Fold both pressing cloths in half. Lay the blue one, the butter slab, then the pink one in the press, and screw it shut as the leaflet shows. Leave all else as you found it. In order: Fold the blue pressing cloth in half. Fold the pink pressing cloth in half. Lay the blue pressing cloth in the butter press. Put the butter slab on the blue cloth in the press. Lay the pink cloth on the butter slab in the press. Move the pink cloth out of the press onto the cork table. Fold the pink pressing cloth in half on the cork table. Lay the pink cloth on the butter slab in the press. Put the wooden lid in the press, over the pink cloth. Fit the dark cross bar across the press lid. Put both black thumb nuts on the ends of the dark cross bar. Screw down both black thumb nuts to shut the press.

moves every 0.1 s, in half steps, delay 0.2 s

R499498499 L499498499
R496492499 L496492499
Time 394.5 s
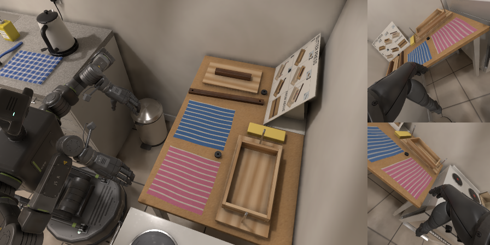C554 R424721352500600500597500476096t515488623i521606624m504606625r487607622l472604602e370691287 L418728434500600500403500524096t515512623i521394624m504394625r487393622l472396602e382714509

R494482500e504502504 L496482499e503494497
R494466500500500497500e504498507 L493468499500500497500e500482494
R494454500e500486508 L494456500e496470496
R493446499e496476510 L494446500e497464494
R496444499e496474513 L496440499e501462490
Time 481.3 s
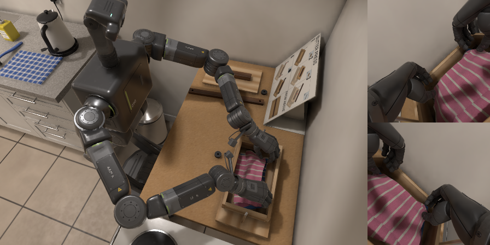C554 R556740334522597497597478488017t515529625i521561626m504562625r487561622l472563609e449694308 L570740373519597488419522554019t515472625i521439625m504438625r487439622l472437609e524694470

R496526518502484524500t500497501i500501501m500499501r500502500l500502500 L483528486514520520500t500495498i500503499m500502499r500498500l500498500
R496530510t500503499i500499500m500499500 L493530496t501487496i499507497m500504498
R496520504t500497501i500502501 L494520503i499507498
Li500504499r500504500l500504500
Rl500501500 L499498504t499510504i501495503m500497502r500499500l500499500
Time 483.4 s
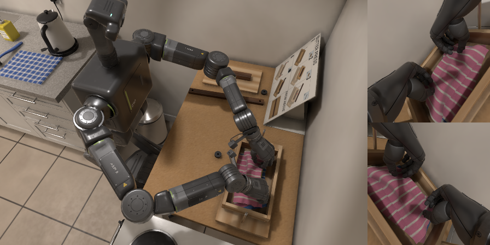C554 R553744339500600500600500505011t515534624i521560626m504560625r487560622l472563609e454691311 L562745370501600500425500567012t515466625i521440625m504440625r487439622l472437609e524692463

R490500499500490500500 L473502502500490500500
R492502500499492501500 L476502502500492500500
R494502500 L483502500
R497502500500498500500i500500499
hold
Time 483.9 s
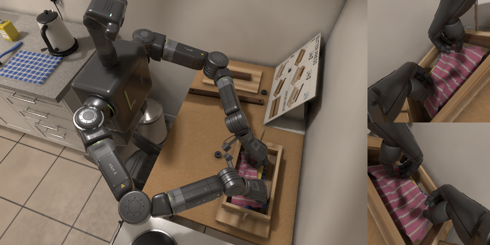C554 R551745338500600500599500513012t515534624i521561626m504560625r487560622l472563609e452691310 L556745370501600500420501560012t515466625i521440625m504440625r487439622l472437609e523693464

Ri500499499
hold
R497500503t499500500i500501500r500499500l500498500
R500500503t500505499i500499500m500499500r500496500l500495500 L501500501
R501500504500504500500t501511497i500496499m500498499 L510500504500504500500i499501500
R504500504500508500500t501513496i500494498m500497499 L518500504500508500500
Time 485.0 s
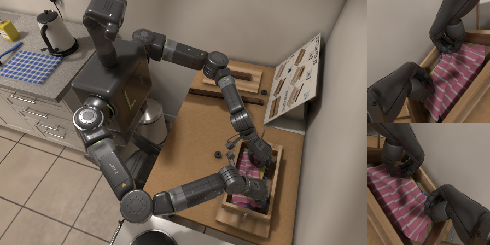C554 R552745338500600500600500507000t516543622i521557624m504557624r487556622l472558609e454692311 L561745370500600500424500565012t515468625i520442625m504440625r487439622l472437609e523693464

R506500503500508500500t499497501m500501501r500498500l501498500 L518500501t499499499i501498500
L511500503
R500500503t500498501l500499500 L504500501499502499500t499499499
Rt500498501i500502501
L500500503r500501500l500501500
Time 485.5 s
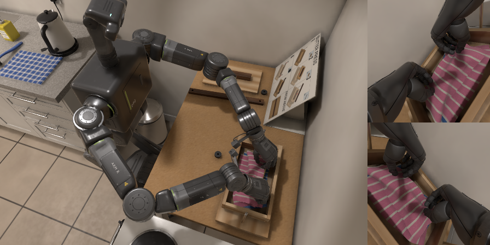C554 R554745339500600500600500500003t515539623i521557624m504557625r487554622l473556609e455692312 L566745370500600500428500569012t515467624i521440625m504439625r487439622l472437609e523693462

Lt501495499i499502500m500501500r500505500l500506500
Lt501489497i499505498m500503499
Lt502486496i499507498m500504499
Lt501491497i500505498m500503499r500502500
Lt500497499i500502500r500502500
Lt500502501i500500501l500501500
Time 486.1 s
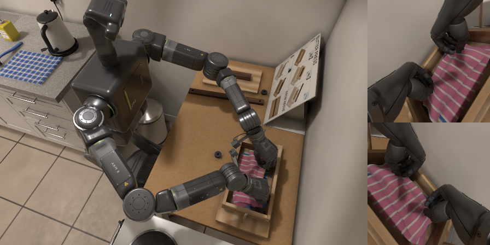C554 R554745339500600500600500500004t515538623i521557625m504557625r487554622l473555609e455692312 L566745369501600499429501570000t516458622i520444624m504442624r487444622l472443609e523693462

Lt499504502i500499501m500500501
Lt500504502r500501500l500502500
Lr500502500
Lt500502501l501502500
L499498504493500493500t500502501
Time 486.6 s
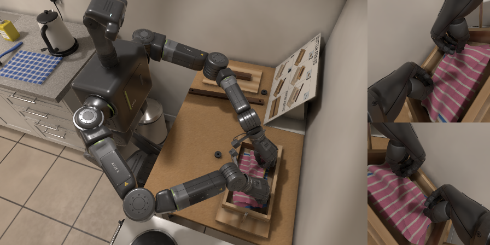C554 R554745339501600500600499500004t515538624i521557625m504557625r487554622l473555609e455692312 L566745370501600499429501570000t515459623i521445624m504443625r487446622l472444609e523693462

L497498506483500483500i500499501r500501500
R497500503 L493498507476500476500
L489498509474500475500l500501500
L486500509481498482500t499503501i500499500r500499500l500499500
R500500503 L483502506490496490500t499507501i500496500m500497500r500494499l500494500
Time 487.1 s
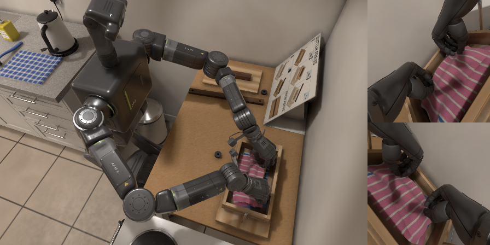C554 R554745339501600500600499500004t515538624i521557625m504557625r487554622l473555609e455692312 L566745370510599490429514569003t516461624i521444625m504443625r487448622l473446609e524696468

Rr500499500l500499500 L479504505497496497500t499508501
L475504506500496500500t500509501r500493500
L472504506501494501500t500509501l500496500
L472506506500494500500t500510502l500497500
L477506503500496500500
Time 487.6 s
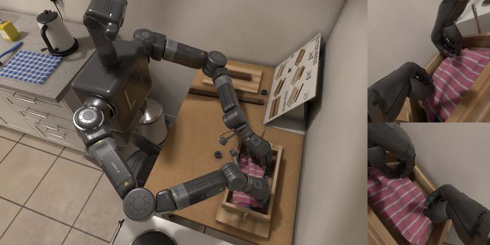C554 R554745339500600500600500500005t515538624i521558625m504557625r487553622l472555609e455692312 L562744371519597482429526565007t514463623i521440625m504440625r487442621l473440609e523701474

R497500503 Lt501509502
Lt502510502
Lt502510502
Lt502510503
hold
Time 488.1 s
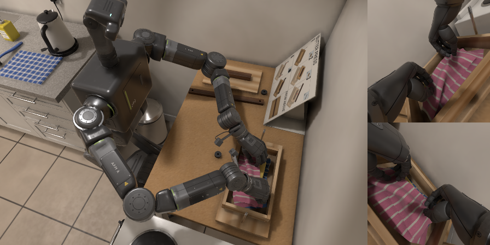C554 R554745339501600500600499500005t515538624i521558625m504558625r487553622l473555609e455692312 L559744371520596483427526563010t514465623i521440625m504440625r487440621l473438609e522702474

Lt500500501
Lt500498500i501500500
Lt500496499
Lt500495499
Lt500495499
Lt500495499
Lt499495499
Lt499495499
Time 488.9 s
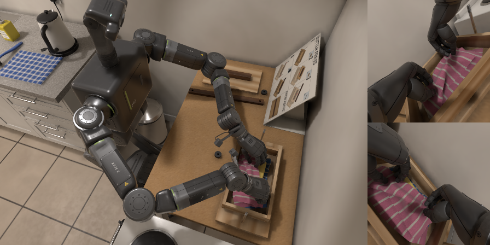C554 R554745339500600500600500500005t515538624i521558625m504558625r487553622l473555609e455692312 L558745371520597483427526563015t516470625i522440625m504440625r487440621l473438609e522703474

hold
hold
Lt500497499
R496498501500496492500t500498500i500501500r500502500l500502500 L499498501500504500500
R494498503501490479500m500501500r500504500l500504500 L499498501500508500500i499499500m500499500r500499500l500499500
R492496503502486472500t500492500i500506500m500506500r500511500l500511500 L499498501500510500500t499501499i499497500m500497500r500497500l500497500
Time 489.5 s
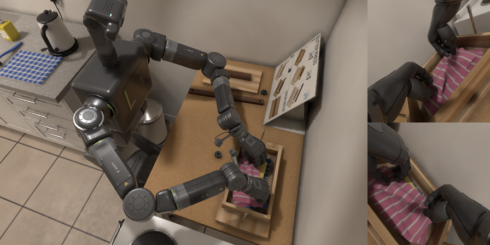C554 R554745339500600500600500500005t515538624i521558625m504558625r487553622l473555609e455692312 L558745371520597483427526563012t515467625i522440625m504440625r487440621l473438609e522703474

R489496506501486473500t500496501i500502500m500503500r500506500l500506500 L499500501500512500500t499501499i500499500m500499500r500499500l500499500
R489496509501486482500t500490501i500505500m500506500r500509500l500508500 L500500500500514500500t499506500i500495500m500495500r500495500l500495500
R489496511500486492500t500493501i500501500m500501500r500503500l500503500 L501498499500512500500t500503500i500498500m500499500r500498500l500498500
R489496514501488499500t500487501i500506500m500507500r500508500l500508500 L503498497500508500500t500508501i500494500m500493500r500493500l500494500
R487498513t501491501i500503500m500502500r500502500l500502500 L504498496t500503501i500499500m500498500r500499500l500499500
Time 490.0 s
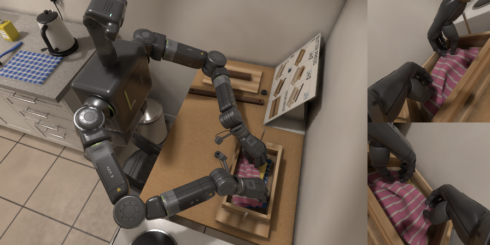C554 R553744340519598502598481510013t515534624i521562625m504562625r487562622l472563609e447695308 L558746371518597482433526570015t515468623i521438625m504438625r487437621l473435609e523702476

R487498510t501487500i500506500m500506500r500506500l500506500 L504500496t500507500i500494500m500493500r500494500l500494500
R489498509t501491500i500502500m500502500r500501500l500501500 L503498497t500501500i500499500m500499500r500499500l500499500
R494498509t501487500i500506500m500506500r500506500l500507500 L504500496503500503500t500506500i500494500m500494500r500494500l500494500
R500498506t501486500i500508500m500508500r500508500l500508500 L506500494507500507500
R507498504499500507500t500494500i500507500 L507502493513500513500t501505500i500496500r500496500l500496500
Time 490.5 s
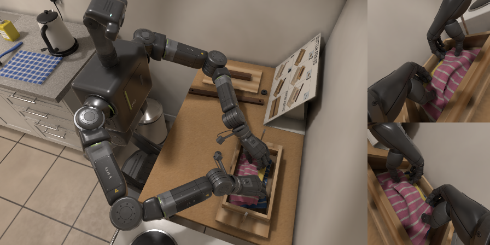C554 R551744342519598503597480516032t515522624i521569625m504569625r487569622l472571609e445695307 L560746369517597481436525572030t515476624i521431625m504430625r487431621l472429610e523701475

R509500503496500518500t500502500 L507504493519500515500i500498500
R510502504495500526500t499506500 L504506496521500518500
R507504504495500526500t499505500 L504510499521500518500t500499500
R504502501496500518500 L501512501516500515500i500496501m500499501
R501500501
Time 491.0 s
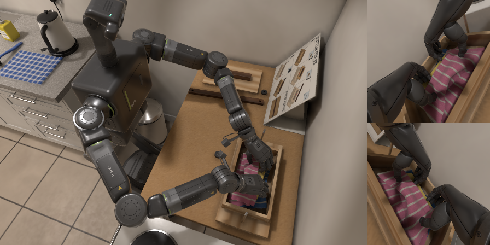C554 R551744343509600501598491516047t515514624i521576625m504576625r487577622l472579609e451693309 L561746368507599492434510574038t516482624i521429625m504427625r487426622l472425610e523696467

R501498501500500503500t500501500 Li500495501
R499498501 Li501494501m500498501
Li501493502
Lm500498502
Li501493502
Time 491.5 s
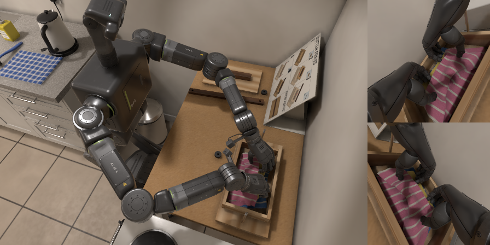C554 R552745343500600500599500516044t515517624i521576625m504577625r487577622l472579609e454692312 L561745367501600498434502575037t515480624i521430625m504428625r487426622l472425610e523694463

Li501492501m500498501
hold
Lm500497501
Rt500503500i500497500m500497500r500496500l500497500 Lt500496500i500501501m500502501r500503500l500502500
R499498501t500505500i500496500m500495500r500495500l500496500 L496508504t500495500i500503500m500504500r500505500l500504500
R496500501i500496500r500495500l500495500 L494504506t499495500i500504500m500505500r500505500
